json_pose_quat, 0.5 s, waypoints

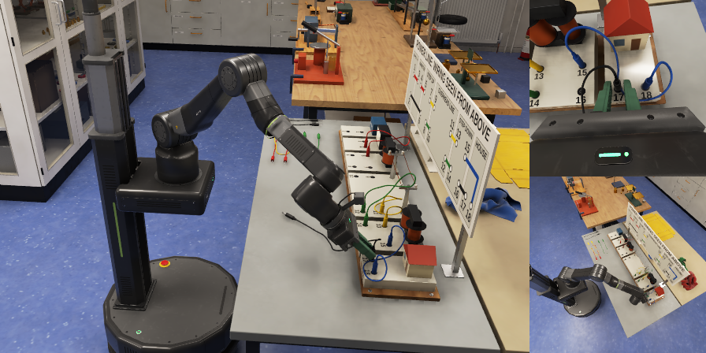R 665 -472 71, 72 0 -69, 0 -100 0, 19. Base. Camera 453 -1514 854, -5 87 -49, 100 7 2
{"arm": {"position": [0.665, -0.472, 0.071], "rotation": [0.001, 0.920, 0.000, 0.391], "gripper": 0.019}, "base": [0.000, 0.000, 0.000]}

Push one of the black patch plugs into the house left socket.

{"arm": {"position": [0.651, -0.472, 0.065], "rotation": [0.001, 0.932, -0.006, 0.362]}}
